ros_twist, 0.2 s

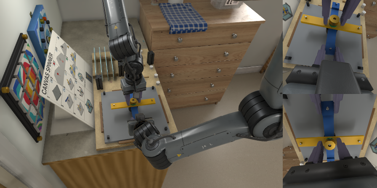R 276 -40 912, 0 -1 -100, 99 14 0, 40. L 275 54 889, 0 -74 -68, -100 0 0, 27. Base. Camera 373 506 1572, -16 -65 -74, -98 19 4

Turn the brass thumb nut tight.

right_twist: {linear: {x: 0.000, y: 0.004, z: 0.000}, angular: {x: -0.01, y: 0.00, z: 1.96}}
right_gripper: {position: 0.040}
left_twist: {linear: {x: 0.000, y: 0.000, z: 0.000}, angular: {x: 0.00, y: 0.00, z: 0.00}}
left_gripper: {position: 0.000}
cmd_vel: {linear: {x: 0.000, y: 0.000}, angular: {z: 0.00}}
